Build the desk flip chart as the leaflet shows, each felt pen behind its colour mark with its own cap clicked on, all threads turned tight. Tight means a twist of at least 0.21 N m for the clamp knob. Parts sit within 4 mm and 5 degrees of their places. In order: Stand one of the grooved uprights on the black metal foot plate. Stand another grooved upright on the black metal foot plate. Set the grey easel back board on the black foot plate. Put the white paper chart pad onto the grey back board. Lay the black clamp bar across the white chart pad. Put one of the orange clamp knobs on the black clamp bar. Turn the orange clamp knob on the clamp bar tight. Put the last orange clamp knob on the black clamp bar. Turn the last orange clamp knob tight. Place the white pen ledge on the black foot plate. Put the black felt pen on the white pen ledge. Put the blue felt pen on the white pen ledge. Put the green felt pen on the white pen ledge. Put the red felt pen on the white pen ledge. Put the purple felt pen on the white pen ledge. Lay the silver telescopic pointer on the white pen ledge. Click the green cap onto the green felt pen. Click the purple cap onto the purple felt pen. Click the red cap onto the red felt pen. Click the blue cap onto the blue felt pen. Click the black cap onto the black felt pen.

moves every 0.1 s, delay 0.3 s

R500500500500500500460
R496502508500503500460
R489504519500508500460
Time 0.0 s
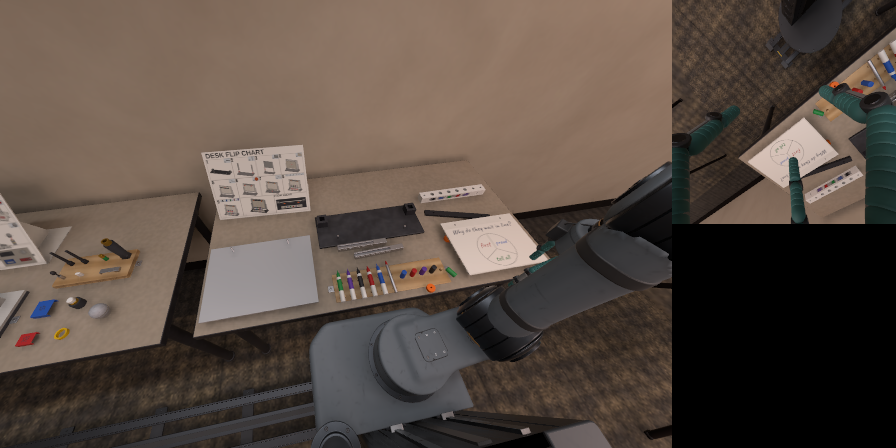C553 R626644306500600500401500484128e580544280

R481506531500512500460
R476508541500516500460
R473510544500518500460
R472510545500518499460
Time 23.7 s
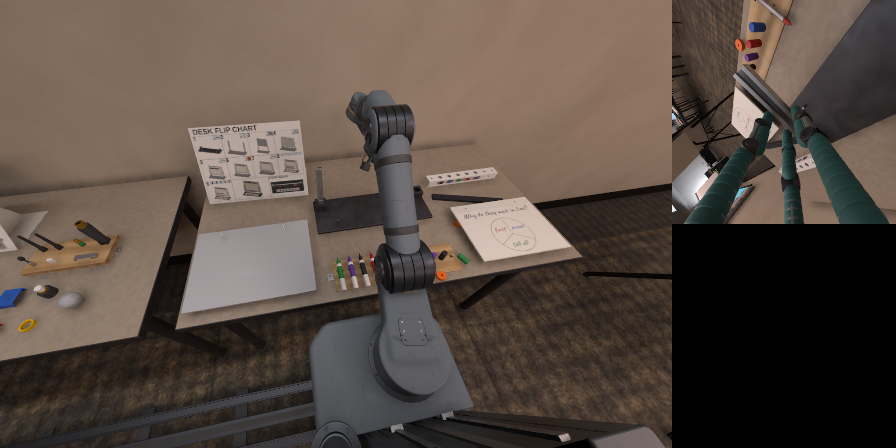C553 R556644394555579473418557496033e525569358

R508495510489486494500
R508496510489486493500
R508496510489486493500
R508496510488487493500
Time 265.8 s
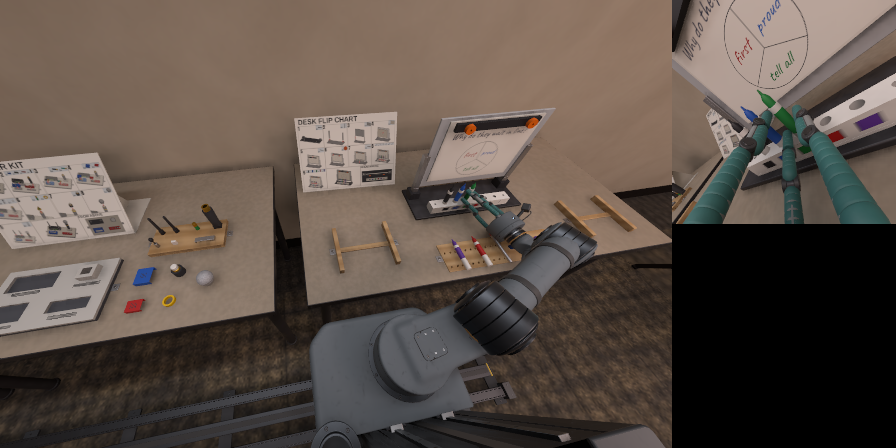C553 R629663403459499591591500541037e630616315

R504489484494499498500
R501498487491500497500
R499503487487501496500
R498506485484502495500e492464489
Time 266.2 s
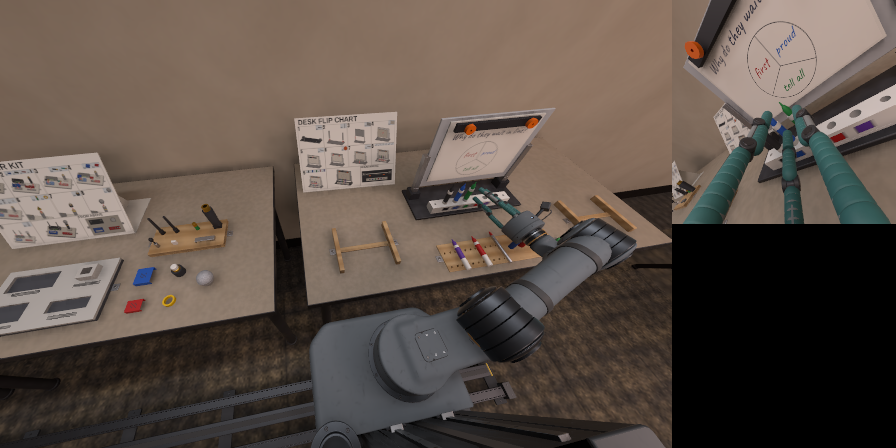C553 R633654394459505591591501541037e633603309

R497507484483502495500e489464489
R497507484483502495500
R497508485482502495500
R497508485482502494500
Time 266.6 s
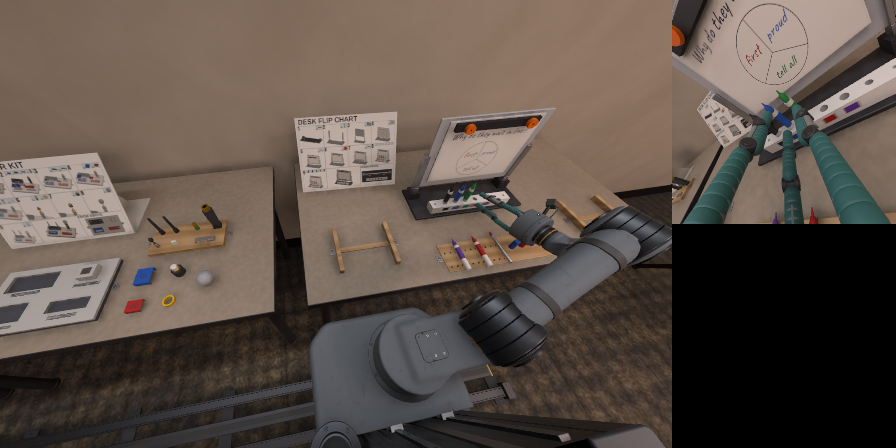C553 R632656389462524589592503538037e631592306

R497507484482501494500
R497507484482501495500
R497508485482502495500
R497508484482502494500
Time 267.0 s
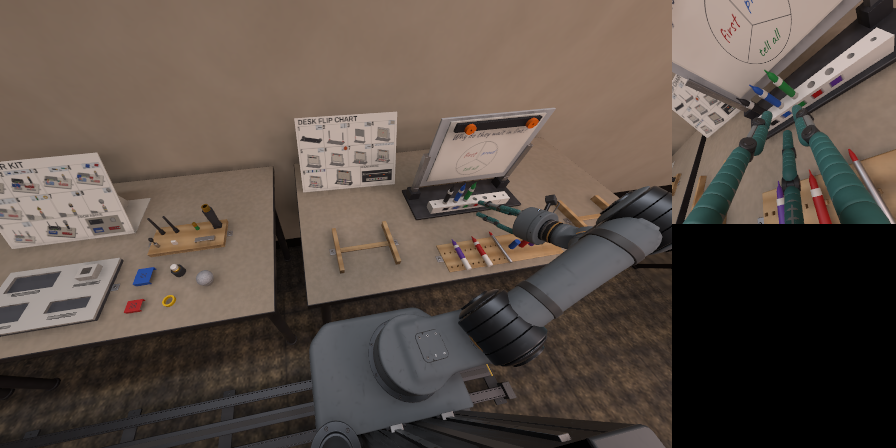C553 R631660381469553579594505533037e622574303

R497507484482502494500
R497507484482502495500
R497507484482502495500
R497507483482502495500
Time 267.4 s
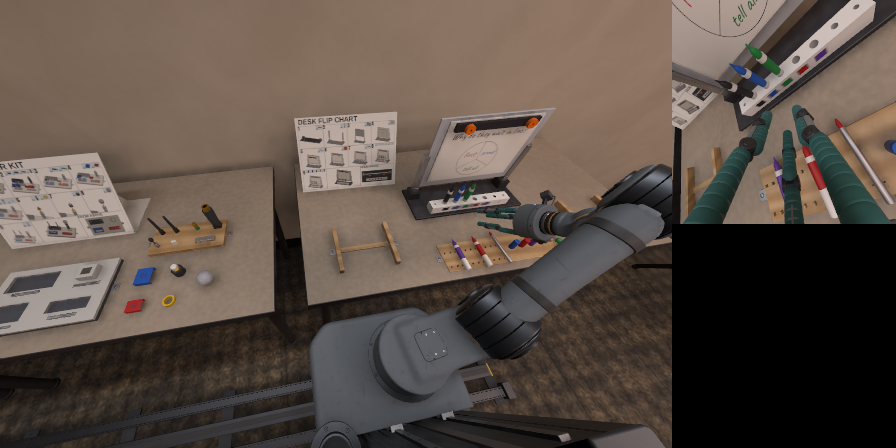C553 R629663374477574563596506528037e613565305

R497506483482502495500
R497506484482501494500
R497507484482501494500
R497507484482502495500
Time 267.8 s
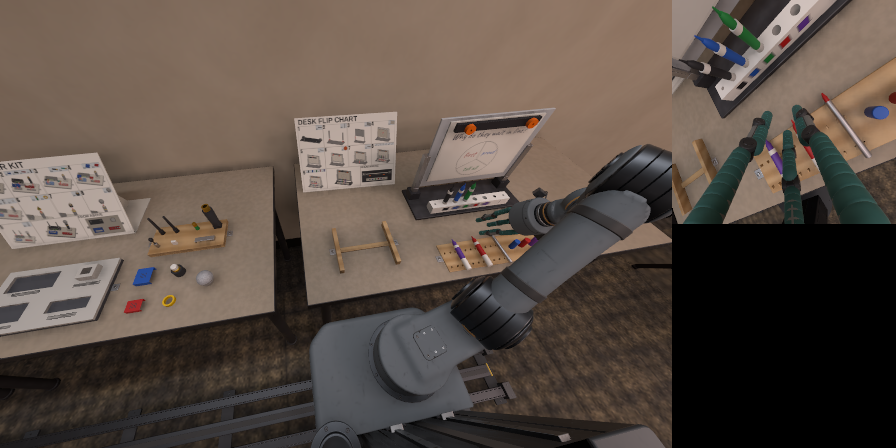C553 R628666366485589542597505523037e605560308

R497507483482503495500
R498506483482502495500
R498505485484501495500
R498504488487501496500
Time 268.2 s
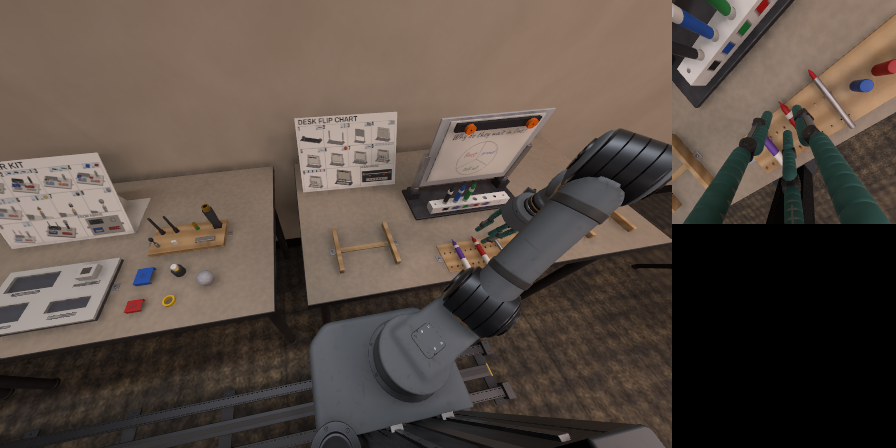C553 R627668359494598518598503518037e598558315

R498503493492501498500
hold
hold
hold
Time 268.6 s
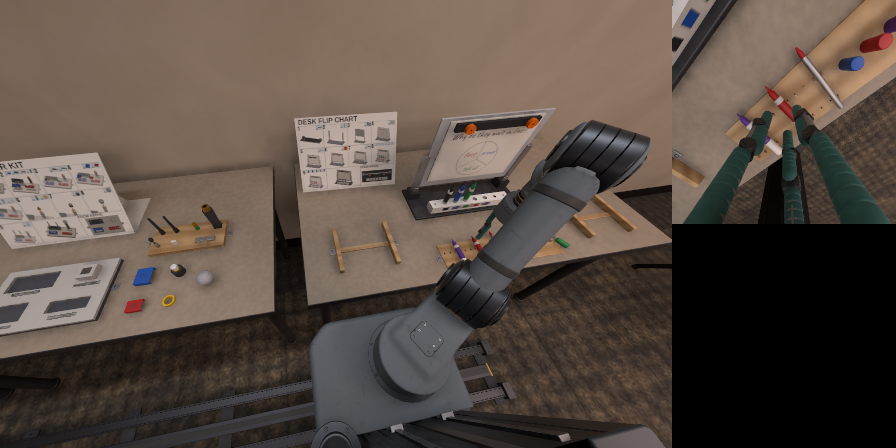C553 R626670354499600502599501516037e595559320

hold
hold
hold
R499500500
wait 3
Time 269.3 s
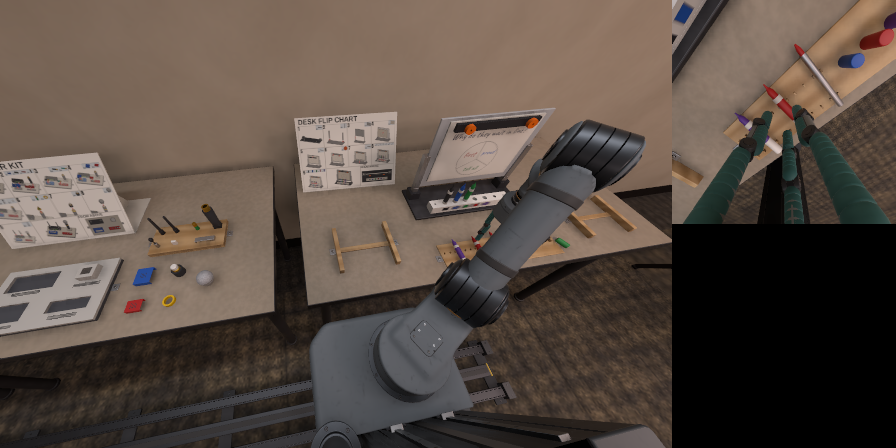C553 R626670354499600500599501516037e595559321

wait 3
R501511500
R501522500
R500526500
R500522500
R500513500
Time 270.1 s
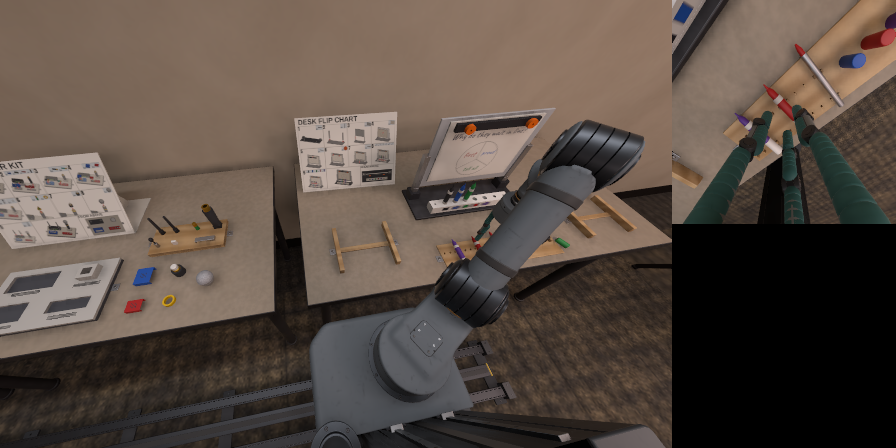C553 R626673354499600500599501516037e597561323

R500505500
hold
hold
R500500500500500500488
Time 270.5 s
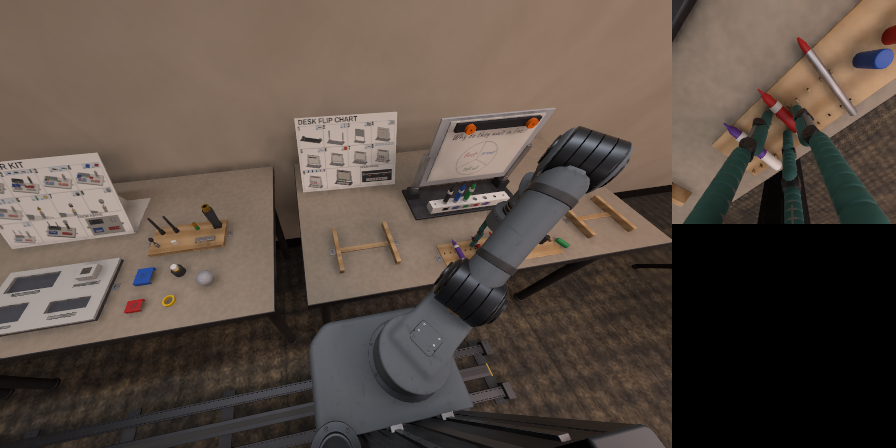C553 R626681354499600500599501516037e599564325

hold
hold
hold
hold
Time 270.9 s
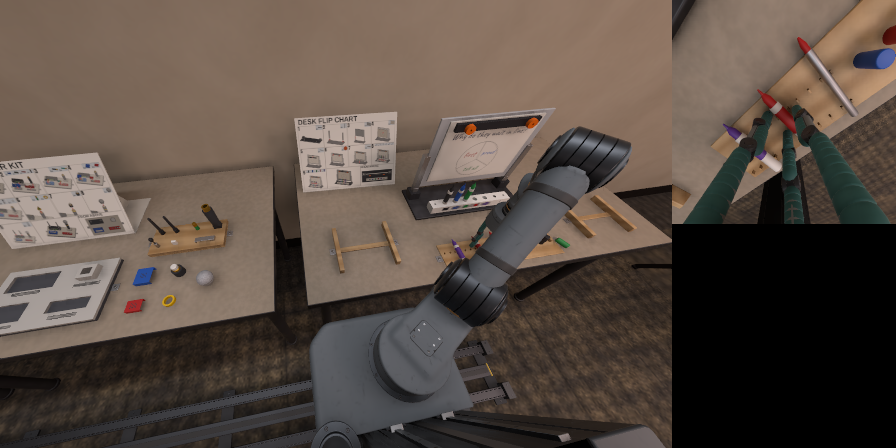C553 R626682354499600500599501516031e599564325

hold
R499495500
R499488500500500500490
R500475500500500500490
R500465501501499500490
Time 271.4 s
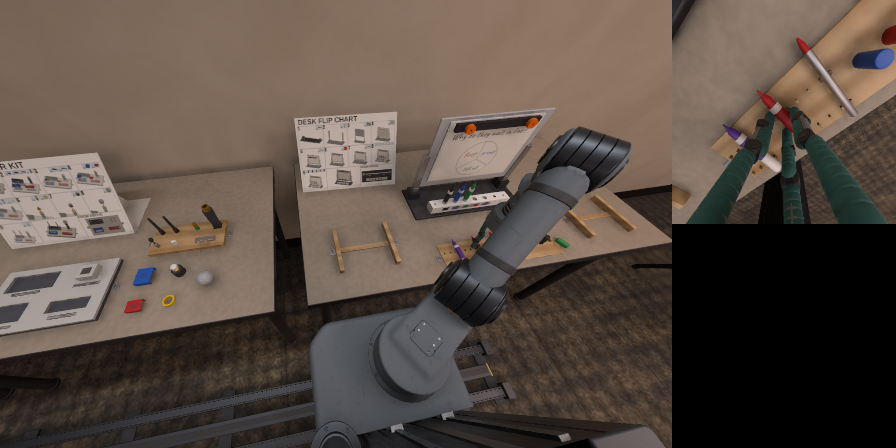C553 R626681353499600500599501515028e599564325

R501460503502499500500
R502456506504500501500e490485479
R503456513509501502500
R504461518515500503500
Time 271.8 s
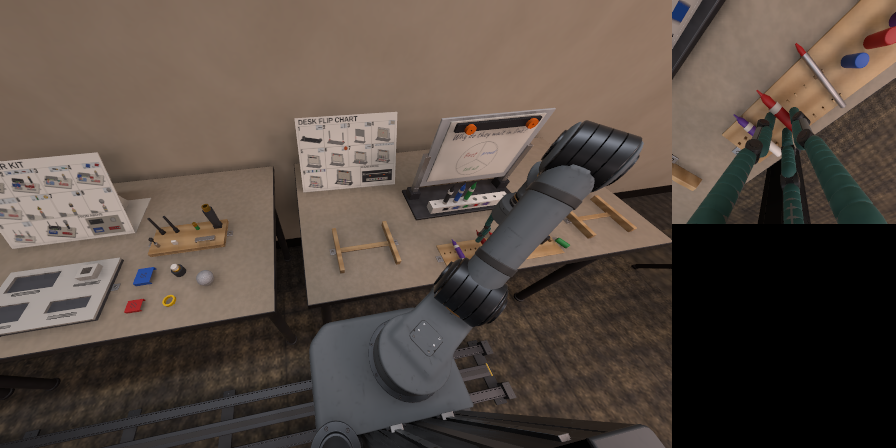C553 R626668354500600502599500516026e594558320

R504472522517500504500
R505483523517500504500
R506492523518500504500
R506496523519500503500
